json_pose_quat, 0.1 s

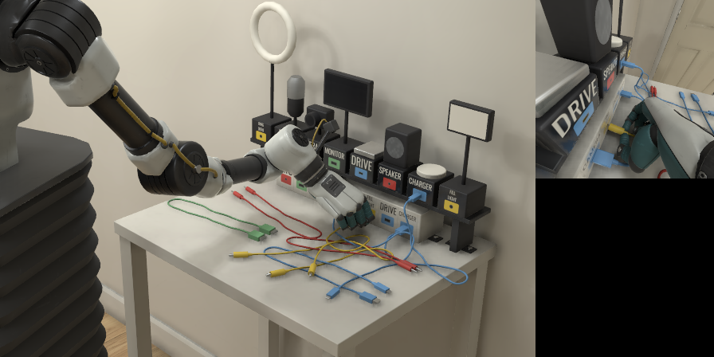R 539 -484 13, 43 -19 -88, -39 -92 0, 0, tips 16 35 106, 19 53 108, 6 43 67, -9 40 59, -21 40 54. Base. Camera -958 -970 809, 83 38 -41, 42 -91 1
{"arm": {"position": [0.539, -0.484, 0.013], "rotation": [0.051, 0.951, -0.194, 0.236], "gripper": 0.000, "thumb": [0.016, 0.035, 0.106], "index": [0.019, 0.053, 0.108], "middle": [0.006, 0.043, 0.067], "ring": [-0.009, 0.040, 0.059], "little": [-0.021, 0.040, 0.054]}, "base": [0.000, 0.000, 0.000]}

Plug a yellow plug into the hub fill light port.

{"arm": {"position": [0.544, -0.486, 0.017], "rotation": [0.050, 0.951, -0.191, 0.239], "thumb": [0.020, 0.051, 0.097], "index": [0.023, 0.037, 0.097], "middle": [0.006, 0.043, 0.065], "ring": [-0.010, 0.041, 0.058], "little": [-0.021, 0.041, 0.052]}}
